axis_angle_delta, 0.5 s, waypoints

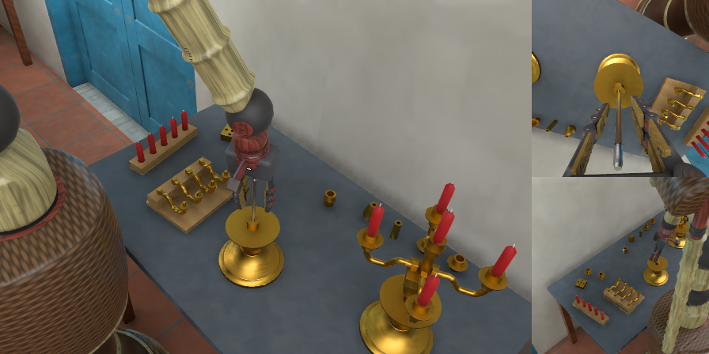R 446 -193 933, 17 10 -98, -50 86 0, 44. Base. Camera -22 -741 1700, 48 53 -70, 77 -64 4

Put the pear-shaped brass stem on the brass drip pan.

position: 18.1 -5.7 -4.5; rotation: -0.48 0.88 0.03 7.5; gripper: 6.4
base: 0.0 0.0 0.0
